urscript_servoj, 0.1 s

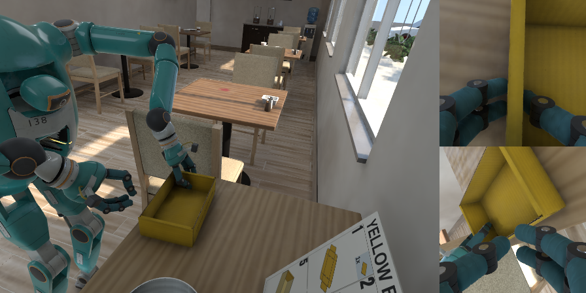R joints 84 74 -94 115 -97 19 4, 486 -131 139, 38 61 -70, -38 -58 -72, 4, tips 0 -11 145, 12 10 147, -12 10 147. L joints 95 40 -108 94 -122 52 6, 544 108 25, 44 2 -90, 6 -100 1, 6, tips 0 12 145, 12 -11 146, -12 -11 146. Torso joints 480. Base. Camera 818 -531 553, -24 84 -48, 95 30 6
servoj([1.4713, 1.2994, -1.6350, 2.0068, -1.6991, 0.3275, 0.0709]) # right
rq_move(247) # right
set_thumb([0.000, -0.011, 0.145]) # right
set_index([0.012, 0.010, 0.147]) # right
set_middle([-0.012, 0.010, 0.147]) # right
servoj([1.6516, 0.6951, -1.8884, 1.6384, -2.1319, 0.9096, 0.1059]) # left
rq_move(243) # left
set_thumb([0.000, 0.012, 0.145]) # left
set_index([0.012, -0.011, 0.146]) # left
set_middle([-0.012, -0.011, 0.146]) # left
set_torso([0.480])
set_base([0.000, 0.000, 0.0000])

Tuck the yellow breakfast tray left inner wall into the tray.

servoj([1.4720, 1.2959, -1.6351, 2.0021, -1.6883, 0.3299, 0.0609]) # right
set_index([0.012, 0.011, 0.147]) # right
set_middle([-0.012, 0.011, 0.147]) # right
servoj([1.6508, 0.6948, -1.8883, 1.6373, -2.1315, 0.9088, 0.1052]) # left
rq_move(255) # left
set_thumb([0.000, 0.007, 0.143]) # left
set_index([0.012, -0.008, 0.145]) # left
set_middle([-0.012, -0.006, 0.144]) # left
set_base([0.000, 0.000, -0.0001])
